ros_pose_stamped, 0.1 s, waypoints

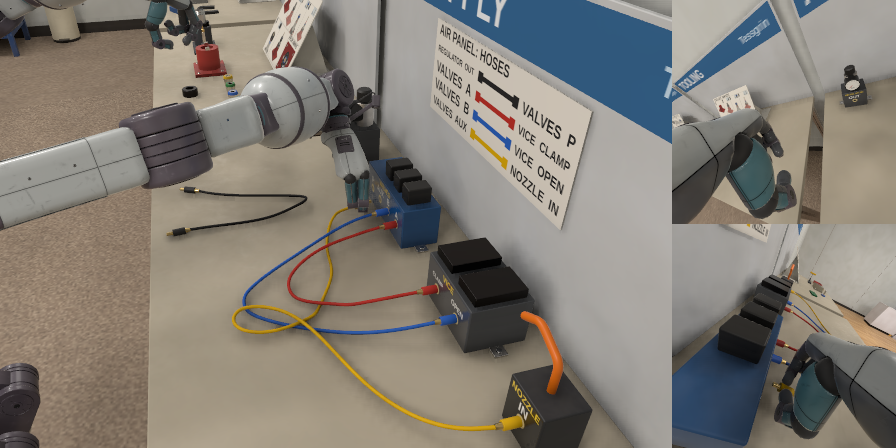R 949 -76 29, 11 -7 -99, -27 -96 4, 0, tips 24 43 133, 27 72 137, 9 54 88. L 677 377 282, 0 0 -100, -90 -44 0, 13, tips 24 -35 133, 26 -82 135, 8 -54 93. Base. Camera 515 -1001 678, 31 77 -56, 92 -38 -1
right_pose: {position: {x: 0.9491, y: -0.0764, z: 0.0290}, orientation: {x: 0.988, y: -0.136, z: 0.060, w: 0.027}}
right_gripper: {position: 0.0000}
right_thumb: {thumb_x: 0.0241, thumb_y: 0.0432, thumb_z: 0.1330}
right_index: {index_x: 0.0268, index_y: 0.0718, index_z: 0.1365}
right_middle: {middle_x: 0.0088, middle_y: 0.0540, middle_z: 0.0875}
left_pose: {position: {x: 0.6773, y: 0.3773, z: 0.2822}, orientation: {x: 0.849, y: -0.529, z: 0.003, w: 0.000}}
left_gripper: {position: 0.0132}
left_thumb: {thumb_x: 0.0242, thumb_y: -0.0345, thumb_z: 0.1332}
left_index: {index_x: 0.0259, index_y: -0.0821, index_z: 0.1353}
left_middle: {middle_x: 0.0084, middle_y: -0.0542, middle_z: 0.0932}
base: {forward: 0.0000, left: 0.0000, turn_left: 0.000}

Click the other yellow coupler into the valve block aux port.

right_pose: {position: {x: 0.9509, y: -0.0771, z: 0.0290}, orientation: {x: 0.989, y: -0.133, z: 0.060, w: 0.026}}
right_thumb: {thumb_x: 0.0251, thumb_y: 0.0532, thumb_z: 0.1280}
right_index: {index_x: 0.0288, index_y: 0.0598, index_z: 0.1295}
right_middle: {middle_x: 0.0088, middle_y: 0.0535, middle_z: 0.0839}
left_pose: {position: {x: 0.6774, y: 0.3773, z: 0.2823}, orientation: {x: 0.849, y: -0.529, z: 0.003, w: 0.000}}
left_thumb: {thumb_x: 0.0245, thumb_y: -0.0343, thumb_z: 0.1336}
left_index: {index_x: 0.0259, index_y: -0.0817, index_z: 0.1357}
left_middle: {middle_x: 0.0077, middle_y: -0.0542, middle_z: 0.0928}
base: {forward: 0.0003, left: -0.0001, turn_left: 0.001}
